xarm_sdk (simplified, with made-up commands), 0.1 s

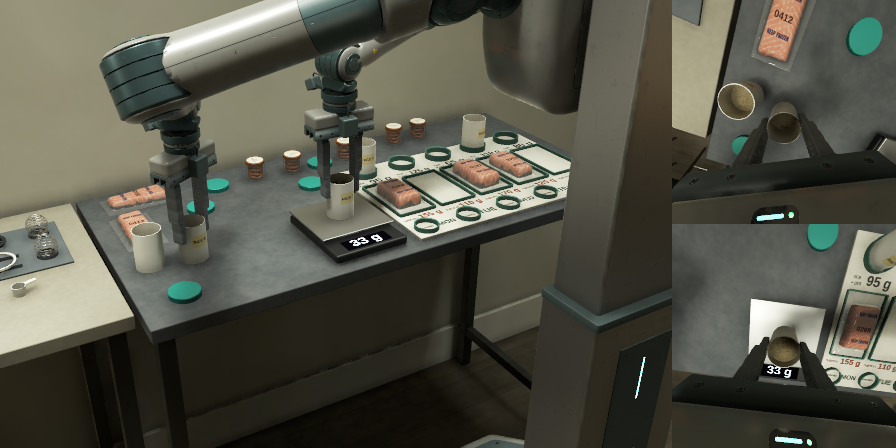R 410 228 95, 0 0 -100, 0 -100 0, 54. L 447 530 62, 0 0 -100, 50 -87 0, 54. Base. Camera -828 911 761, 78 -42 -47, -48 -88 -1
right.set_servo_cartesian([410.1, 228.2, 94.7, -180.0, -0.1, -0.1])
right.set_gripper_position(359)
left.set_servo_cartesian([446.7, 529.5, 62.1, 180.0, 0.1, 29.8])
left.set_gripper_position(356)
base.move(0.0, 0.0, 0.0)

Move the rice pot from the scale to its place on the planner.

right.set_servo_cartesian([417.2, 218.9, 125.7, -180.0, -0.1, -0.1])
right.set_gripper_position(305)
left.set_servo_cartesian([445.8, 516.8, 84.6, 179.9, 0.1, 29.3])
left.set_gripper_position(312)
base.move(0.2, 0.1, 0.0)
